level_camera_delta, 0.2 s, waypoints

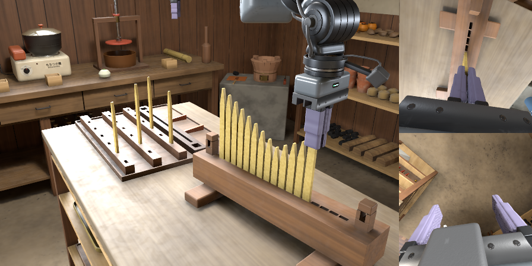R -117 183 1936, 0 100 0, 9 0 100, 94. L 208 278 623, 0 100 0, -77 0 -64, 6. Base. Camera 1376, 0 39 92, 100 1 0

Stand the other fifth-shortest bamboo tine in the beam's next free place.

L500513500500500500494 B500500500
